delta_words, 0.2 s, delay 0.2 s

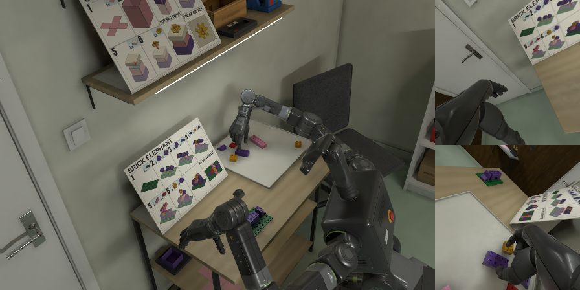R 40 1151 1505, 0 100 -1, -47 -1 -88, 28, tips 16 17 124, 15 76 125, 6 43 74, -10 41 66, -22 39 59. L -106 986 793, 0 100 0, 91 0 -41, 96, tips 15 12 123, 21 -106 124, 4 -106 125, -13 -107 122, -28 -104 102. Base. Camera 2001, -4 61 79, 100 7 0

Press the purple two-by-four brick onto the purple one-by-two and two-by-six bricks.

R left 2 down 16 away 6 tipaway 1 ccw 6 close 1t500500500i500500500m500500500r500500500l500500499 L right 0 tipaway 0 B500500500
